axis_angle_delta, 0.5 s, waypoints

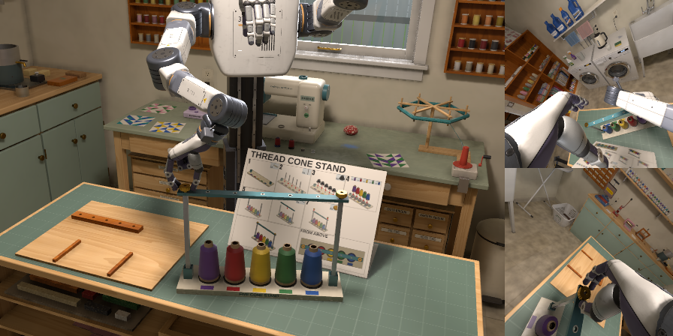R 656 -268 291, 0 0 -100, -38 -93 0, 27, tips 14 26 124, 25 70 126, 6 67 125, -9 40 58, -22 41 53. L 557 -96 635, 0 0 -100, -100 0 0, 96, tips 15 12 123, 21 -106 124, 4 -106 125, -13 -107 122, -28 -104 102. Base. Camera 1805 -303 840, -90 16 -40, 17 99 2

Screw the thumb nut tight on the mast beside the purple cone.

right position: 0.1 0.0 0.0; rotation: -0.01 0.46 0.89 0.1; gripper: 3.3; thumb: 0.2 -0.4 0.0; index: -0.1 0.0 0.0; middle: 0.0 0.2 0.0; ring: -0.1 0.0 0.5; little: 0.0 -0.1 0.6
left position: 0.0 0.0 0.0
base: 0.0 0.0 0.0
